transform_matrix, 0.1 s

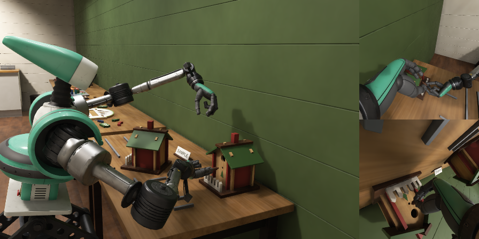R 623 -65 88, 100 4 0, -4 87 -50, 0, tips 14 41 122, 23 48 124, 6 61 128, -10 43 56, -22 42 51. L 627 13 318, -38 -36 -85, -70 71 2, 25, tips 15 -27 124, 24 -67 125, 6 -67 125, -10 -40 66, -21 -39 60. Base. Camera -1 -1081 576, 42 88 -23, 91 -42 2
right matrix: 0.021 -0.039 0.999 0.623 -0.497 0.867 0.044 -0.065 -0.868 -0.497 -0.001 0.088; gripper: 0.000; thumb: 0.014 0.041 0.122; index: 0.023 0.048 0.124; middle: 0.006 0.061 0.128; ring: -0.010 0.043 0.056; little: -0.022 0.042 0.051
left matrix: -0.598 -0.704 -0.384 0.627 -0.605 0.710 -0.359 0.013 0.526 0.018 -0.851 0.318; gripper: 0.025; thumb: 0.015 -0.027 0.124; index: 0.024 -0.067 0.125; middle: 0.006 -0.067 0.125; ring: -0.010 -0.040 0.066; little: -0.021 -0.039 0.060
base: 0.000 0.000 0.000

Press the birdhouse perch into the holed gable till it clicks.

right matrix: 0.022 -0.039 0.999 0.630 -0.498 0.866 0.045 -0.066 -0.867 -0.499 0.000 0.087; thumb: 0.015 0.049 0.120; index: 0.024 0.051 0.126; middle: 0.006 0.047 0.121; little: -0.022 0.041 0.051
left matrix: -0.698 -0.662 -0.272 0.640 -0.583 0.747 -0.319 0.001 0.415 -0.064 -0.908 0.313; little: -0.021 -0.039 0.059
